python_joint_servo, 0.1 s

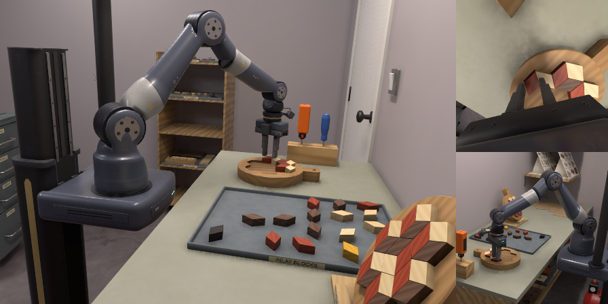R joints -46 49 68 0 62 -16, 438 387 63, 0 0 -100, 88 -48 0, 32. Torso joints 515. Base. Camera 513 -855 404, -17 95 -27, 98 19 4
arm.servo_j([-0.795, 0.860, 1.195, 0.005, 1.086, -0.277])
arm.gripper.move(0.032)
torso.move(0.515)
base.move(0.000, 0.000, 0.000)

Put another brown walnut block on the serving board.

arm.servo_j([-0.782, 0.824, 1.217, 0.005, 1.101, -0.280])
arm.gripper.move(0.044)
